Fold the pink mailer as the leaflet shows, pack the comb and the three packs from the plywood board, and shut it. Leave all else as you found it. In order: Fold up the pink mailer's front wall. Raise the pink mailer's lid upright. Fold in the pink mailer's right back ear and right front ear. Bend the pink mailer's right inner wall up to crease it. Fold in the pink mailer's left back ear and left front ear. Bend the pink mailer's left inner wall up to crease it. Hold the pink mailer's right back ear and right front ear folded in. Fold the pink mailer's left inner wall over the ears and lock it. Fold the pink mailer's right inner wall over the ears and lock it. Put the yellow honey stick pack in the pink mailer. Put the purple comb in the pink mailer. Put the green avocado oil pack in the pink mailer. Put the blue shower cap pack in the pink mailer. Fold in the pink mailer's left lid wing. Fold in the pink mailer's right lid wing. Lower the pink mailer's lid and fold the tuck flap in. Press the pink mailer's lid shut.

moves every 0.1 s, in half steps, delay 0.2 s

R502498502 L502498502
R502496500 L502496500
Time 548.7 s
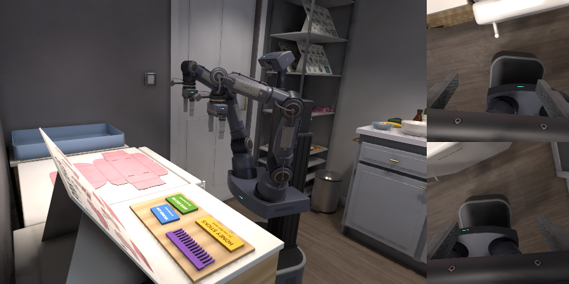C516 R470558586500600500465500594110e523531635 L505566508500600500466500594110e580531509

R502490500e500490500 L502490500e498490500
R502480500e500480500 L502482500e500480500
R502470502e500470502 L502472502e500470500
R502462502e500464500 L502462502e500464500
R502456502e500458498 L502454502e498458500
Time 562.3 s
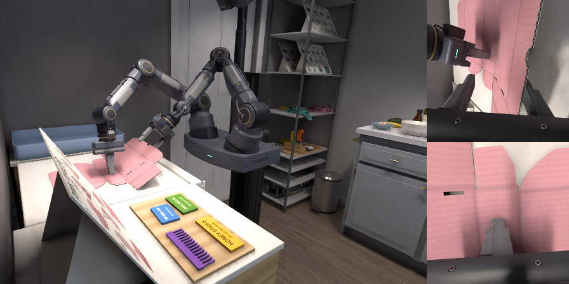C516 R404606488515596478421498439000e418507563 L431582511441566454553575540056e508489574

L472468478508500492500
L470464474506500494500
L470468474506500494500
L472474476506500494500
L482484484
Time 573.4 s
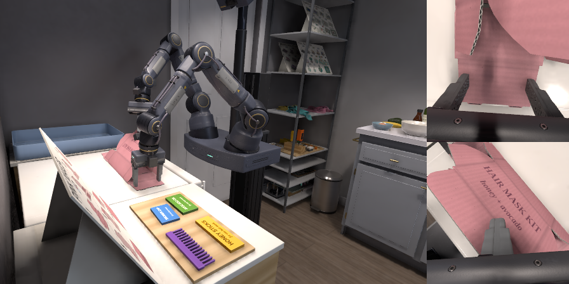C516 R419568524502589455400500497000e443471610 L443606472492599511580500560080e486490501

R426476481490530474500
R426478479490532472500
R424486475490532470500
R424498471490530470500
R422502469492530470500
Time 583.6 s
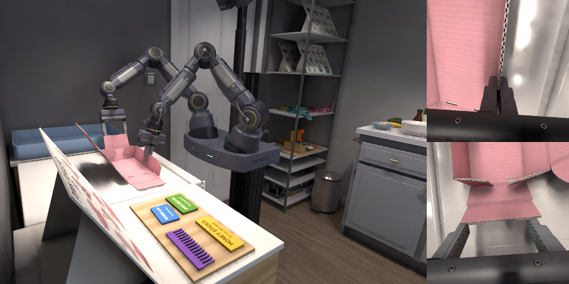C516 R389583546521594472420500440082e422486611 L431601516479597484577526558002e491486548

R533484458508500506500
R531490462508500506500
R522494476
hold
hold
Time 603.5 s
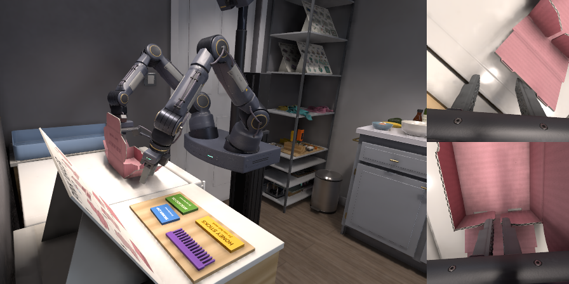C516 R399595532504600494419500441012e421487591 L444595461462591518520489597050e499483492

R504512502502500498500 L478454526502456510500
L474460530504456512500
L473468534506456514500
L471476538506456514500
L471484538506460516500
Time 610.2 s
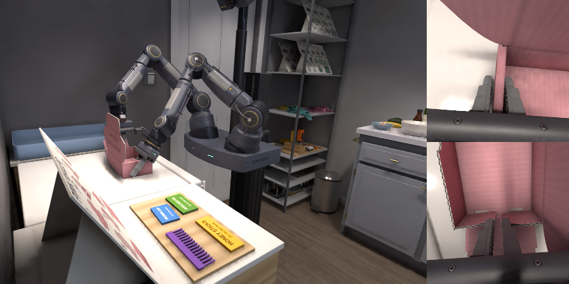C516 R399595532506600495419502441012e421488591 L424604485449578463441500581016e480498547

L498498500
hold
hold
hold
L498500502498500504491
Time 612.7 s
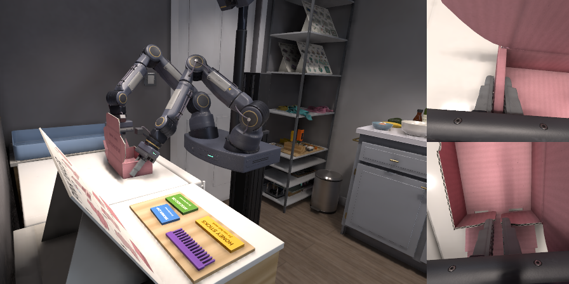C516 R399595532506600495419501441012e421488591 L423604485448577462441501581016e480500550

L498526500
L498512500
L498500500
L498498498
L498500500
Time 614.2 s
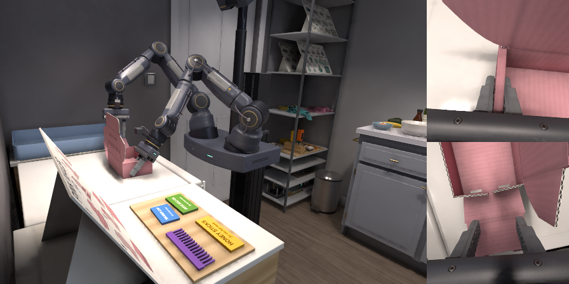C516 R389583543505598479413495452051e426482605 L423604485448576461441501580010e480499550

R447522545478518492500
R464544531486512494500
R486556512494506498500
R500556500498502500500
R514530486
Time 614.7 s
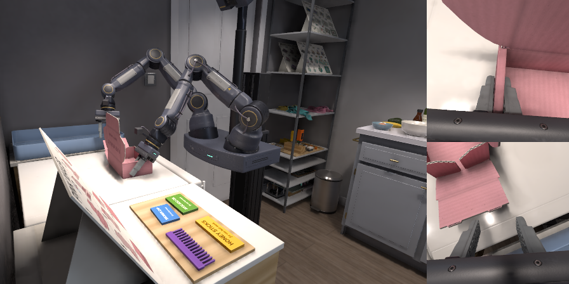C516 R374590555508591460406494467051e419491618 L423604485448576461441501580010e480499550

R520500476500504500500
R518474474498528498500
R514462480494552494500
R512458480490564492500
R516462478488564490500
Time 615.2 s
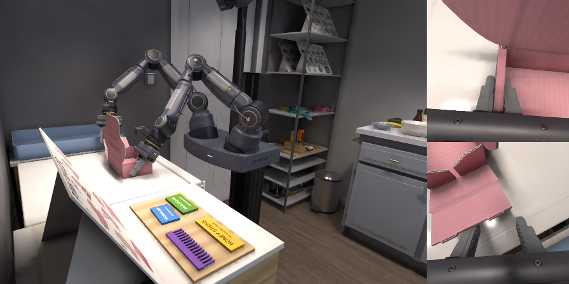C516 R377590550501590457401495487051e422488616 L423604485448576461441501580009e480499551

R520468474486564488500
R524472472484562488500
R528480468482562486500
R529488466478562486500
R531494464476560486500
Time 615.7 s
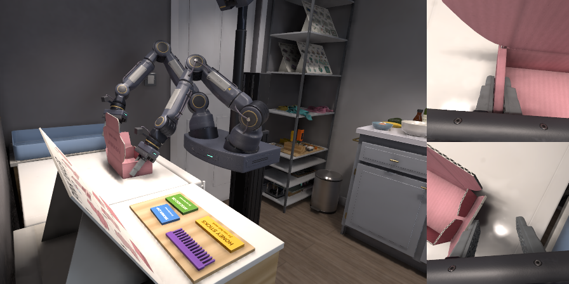C516 R382582543483585450411508544050e431479613 L423604485448576461440501580009e480499550

R531496464476556486500
R525498464478546494500
R518500466482534502500
R518504466492520508500
R521510464500510510500
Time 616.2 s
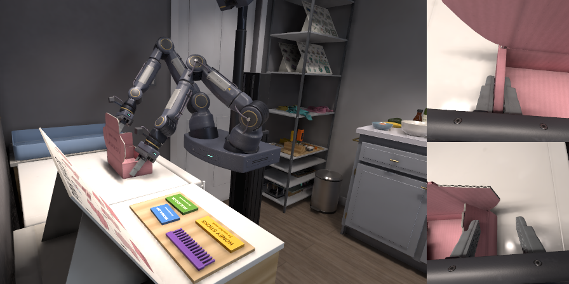C516 R388582533464575445441527576050e433477608 L423604484449576461440501580009e480499551

R523520464506504510500
R522528468510502510500
R520534476512500510500
R516538482512498510500
R510538492514498510500
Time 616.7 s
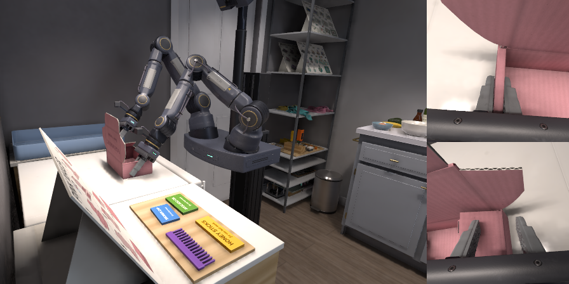C516 R393588525454574452443517581050e433477592 L423604484449576461440501580009e480499551

R504538500514498510500
R500530504514498510500
R496526508512500508500
R494524510510500506500
R494524512
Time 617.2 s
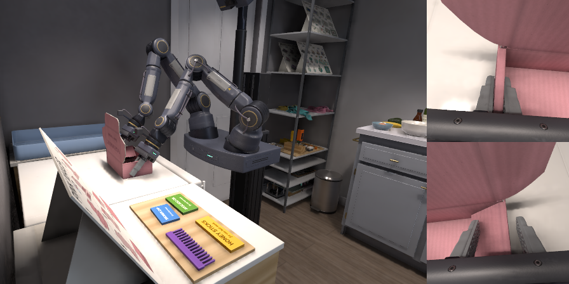C516 R393596525448575459441504581051e432480582 L423604484449576461440501580009e480499551

R496516508
R500506504502500500500
hold
hold
hold
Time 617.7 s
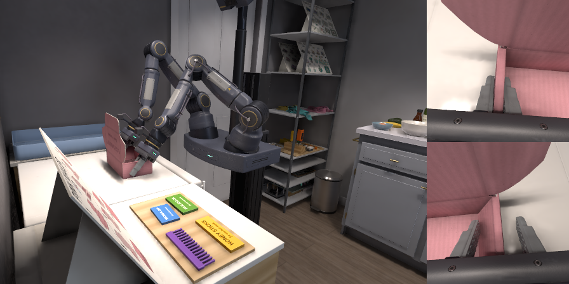C516 R392600526447576461441500581051e430483578 L423604484449576461440501580009e480499551

R500500502500500502465 L500506502500502504507
hold
hold
hold
L500506502498500502500
hold
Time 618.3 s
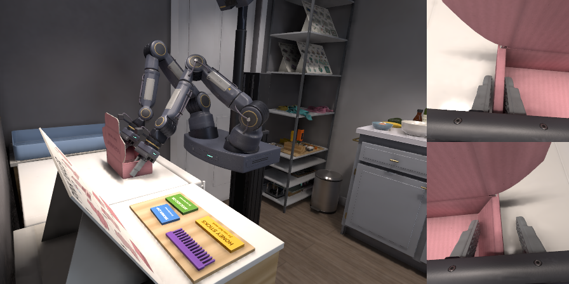C516 R392600527447575461441500581046e430483578 L423604484448576462440500580016e480499550

hold
hold
hold
R498508502
R498516502
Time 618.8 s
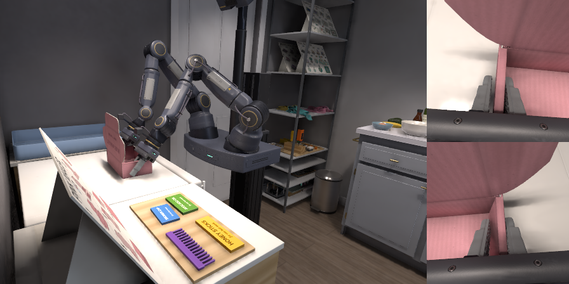C516 R393600526448575460441501581020e429483579 L423604485448577462440500580016e480499550

R498524502
R498530502504502500500
hold
R498524504
hold
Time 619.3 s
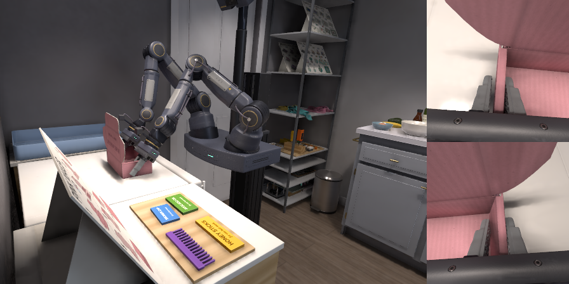C516 R392601526446574460441501581020e427485578 L423604485448576462440500580016e480499550

hold
hold
hold
hold
R500508504504502500491
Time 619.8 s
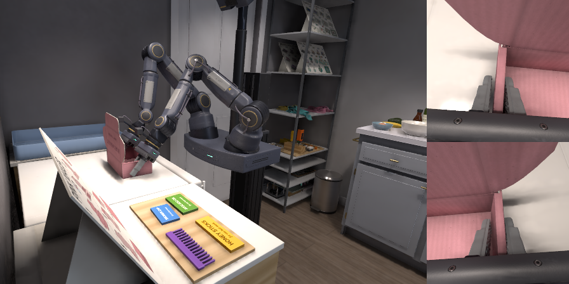C516 R392602526447575460441501581018e427486578 L423604485448576461440500580016e480499550

R498508506
R498510506
R498512504
R502516502502500500497
R502520502
R502524500502500500497
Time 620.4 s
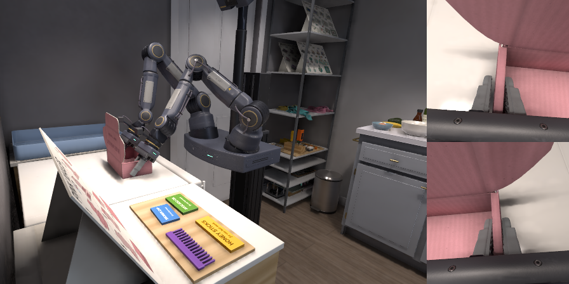C516 R392603527447575461442500581011e427486578 L423604485448576461440500580016e480499550

R502526500
R502528500
hold
hold
hold
R502526500502500500506
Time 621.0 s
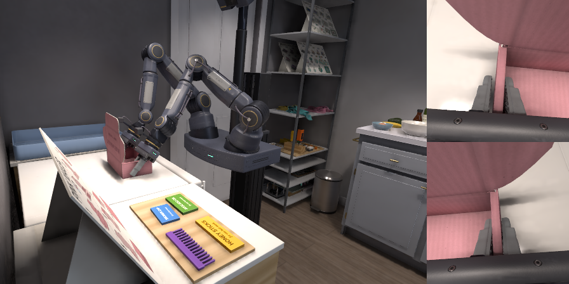C516 R392603527447575461442500581010e427486577 L423604485448576461440500580016e480500550

R500528500
R500532500
R500534500
hold
R500530500
R500516500
R498500498
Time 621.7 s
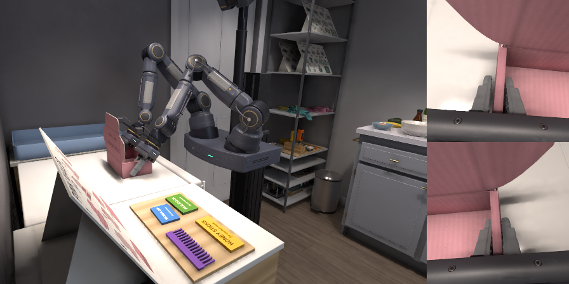C516 R392604527448577462442500581016e427486576 L423604485448576461440500580016e480500550

R498498498
hold
hold
hold
R500500498498500504491
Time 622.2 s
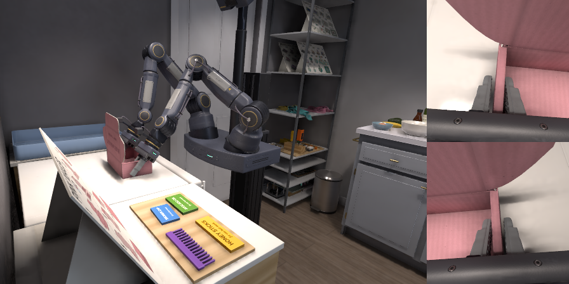C516 R392604527448577463442500581016e428485577 L423604485448577461440500580016e481499550

R500496498
hold
hold
R500504498
R500510498
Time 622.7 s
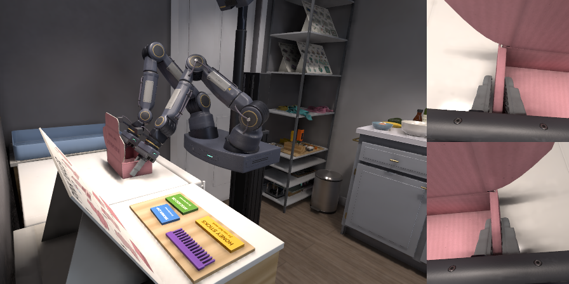C516 R392603527447576462442500581009e428485577 L423604485448576461440500580016e481499551

R500514498498500502497
R502520498498500502504
R502524500
R502526500
R502526500
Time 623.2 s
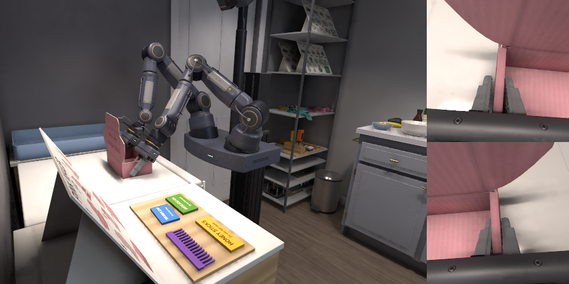C516 R392603527447576462441500581009e427486577 L423604485448576461440500580016e480500551

hold
R502526500500500500500
hold
hold
hold
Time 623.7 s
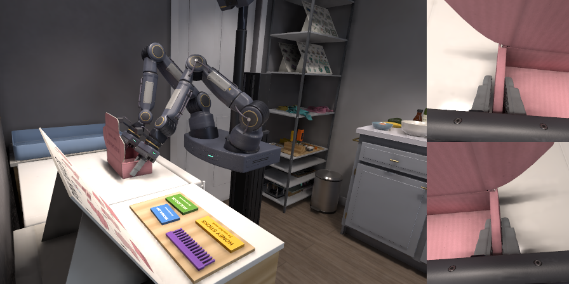C516 R392604527447576462442500581009e427486576 L423604485448576461440500580016e480500550

hold
R500524500500500502510
R500526500498500502507
R500526498
R500528498498500504500
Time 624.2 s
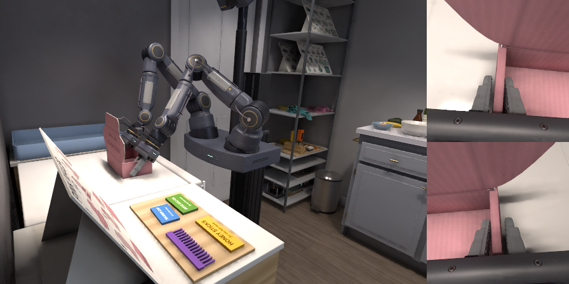C516 R392604527448577463442500581019e427486576 L423604485448576461440500580016e480499550

hold
R498524498
R498510498
R498498498
R498496498
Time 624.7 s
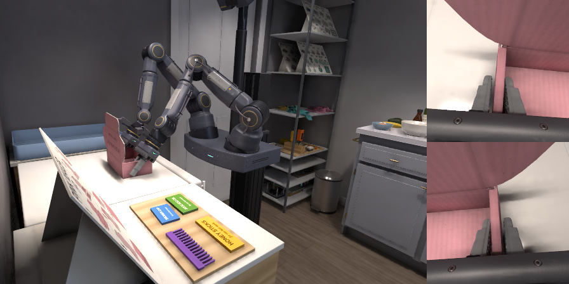C516 R392605527450578463442501581016e428486576 L423604485448576461440500580016e480500550

R498498498
hold
hold
hold
Le492532534
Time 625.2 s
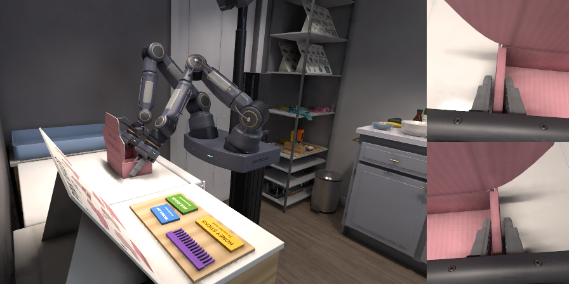C516 R392604527448576462442500581016e428486576 L423604485448576461440500580016e480499550

Le493544550
Le493552554
Le493558556
R500498498498500502540 L498500498498502502540e495550548
R496486498498500502540 L494486498
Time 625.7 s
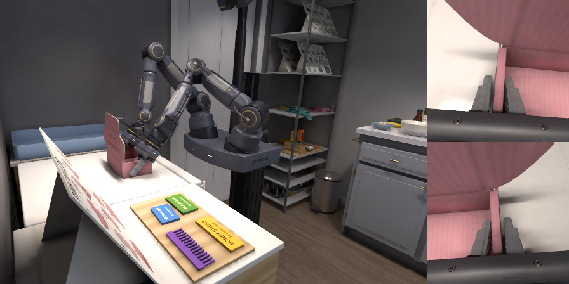C516 R392604527447576462442500581016e428486576 L423604485448576461440500580016e480504556

R496466498498500502540 L490466496
R500440498498500502540 L496440498
R512422506500498502534 L512424508500502502500
R532412520e573438553 L542420527500504500500
R542426527502492500500e567448561 L562432531498508494500
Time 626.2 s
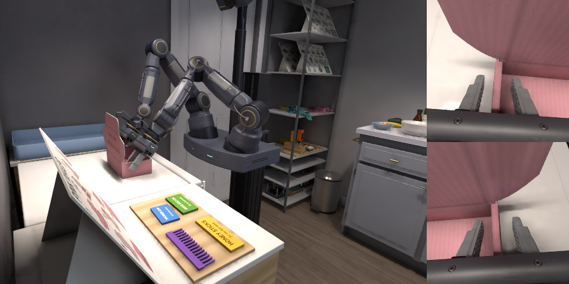C516 R391593528447575462441500581055e436478581 L423593485447576462441500581052e486496556

R530462518506476498500 L558460509496518486500
R512490502510464498500 L548482485498528480500e539436417
R504502496512460498500 L542492473498532476500e525456428
R506500496514450498500 L547492463496540470500e509480456
R510498500516438498500 L555496453493550462500
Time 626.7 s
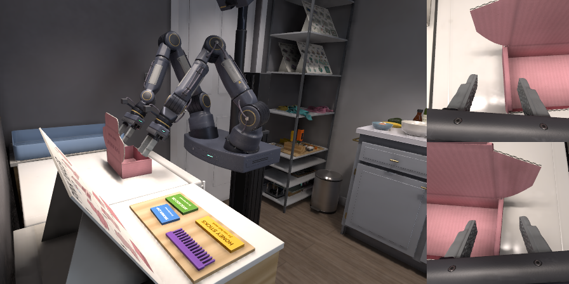C516 R397583531455578456427497568060e444471592 L435583487450581468455507589056e499479547

R510500502516432498500 L561500441493556458500
R510502502516434498500 L563504431495556458500
R508502502518432498500 L573504417495554460500e481506434
R510502502518432498500 L583506405495552464500e485506424
R510502504518432496500 L587510399498544472500e493504408
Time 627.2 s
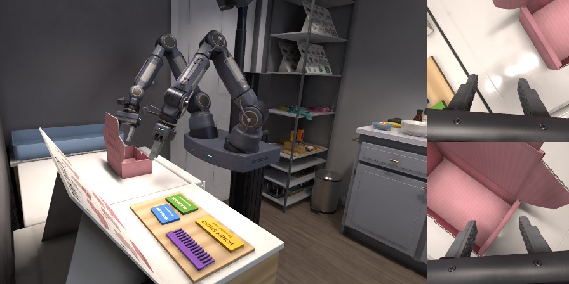C516 R399584531488587452401492510060e437474601 L452583469472595484511520597056e498477531

R510500504516434496500 L583512399502534482500e503504400
R508502506516434498500 L581514397502530488500e507510398
R508506508516436498500 L580514395502528490500e511516398
R506520506512456498500 L580514395502526490500e513522402
R504536504506478498500 L582514393502526490500e513530402
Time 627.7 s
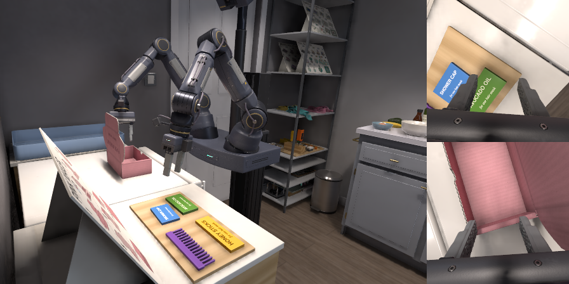C516 R401584532516593468414498450060e430479597 L473586442485599492546514588056e499478505

R504536502502494500500 L580514395502526490500e513536408
R502522500 L581514397502526490500e515542410
R502510500 L582514395502526490500e517548410
L582514393502526490500e521556410
L579514397502526490500e525562414
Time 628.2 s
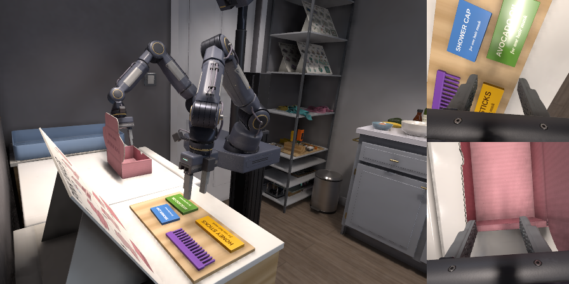C516 R401591533520594472419500441060e426482594 L493590416493600497565507575056e502485484

L577514399502524490500e529566418
L551508435502516494500e523544448
Le510518480
hold
L498498504
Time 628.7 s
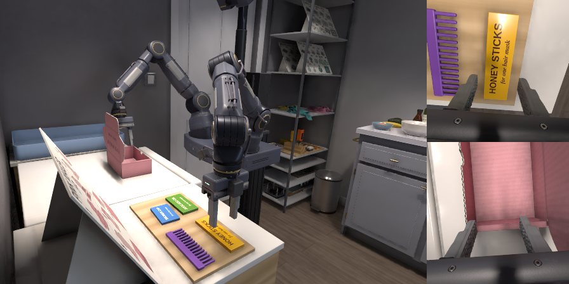C516 R401591532520594472419500441060e426482594 L510593393500600501579499561056e509500463

hold
L500502502
L494520510
L488542520498500500500
L488548520
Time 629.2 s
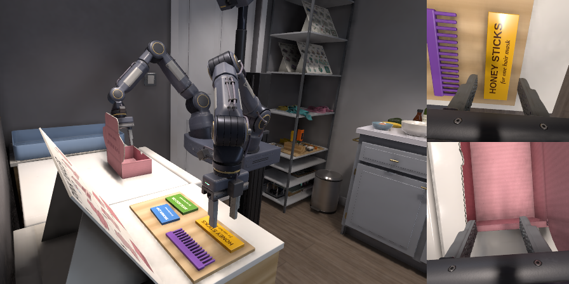C516 R401591533520594472419500441060e426482594 L510594393500600500579500561056e509500463

L490542516
L496532508
L500526504
L502514502
hold
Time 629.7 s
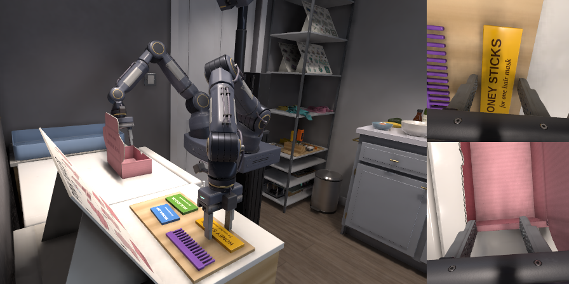C516 R401591533520594472419500441060e426482594 L508605396500600500579500561056e506503463

hold
L500508502500500500484
hold
hold
hold
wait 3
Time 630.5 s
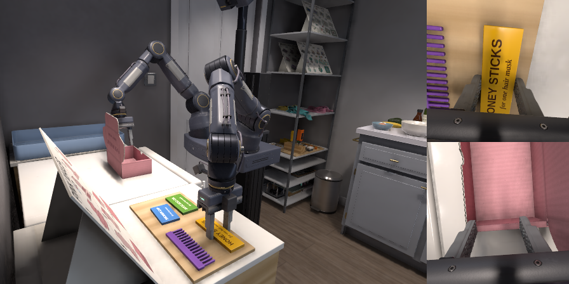C516 R401591533520594472419500441060e426482594 L508605397500600500579500561044e506504462

hold
L500490504e494496506
L496454508e496476520
L486420520e499452538
L471412540500500502500e497440552
R500506502 L449428565498502502500e487440566
L431462585498502502500e477450574
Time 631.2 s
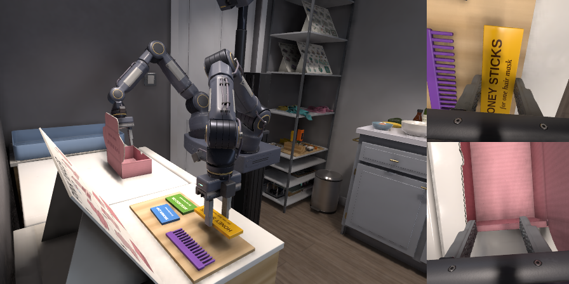C516 R401591533520594472419500441060e426482594 L506594399500600499579501561044e506499467

L417482601e473458578
L416488605500500502500e473464580
L414490607498502502500e475470580
L416490605498502502500e477476580
L418490603498502504500e479482578
